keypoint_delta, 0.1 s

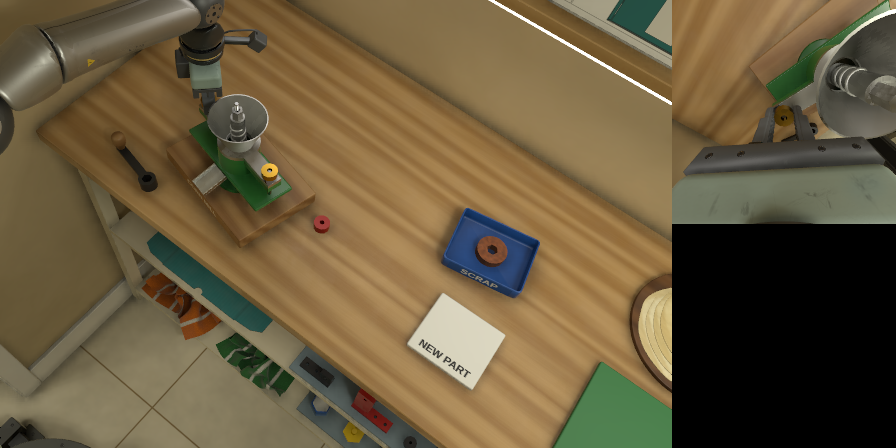R -134 908 744, 0 100 0, 17 0 -99, 26. Base. Camera 1052, 8 87 49, 100 -10 0

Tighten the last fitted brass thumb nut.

R500500500514500474486500526 B500500500
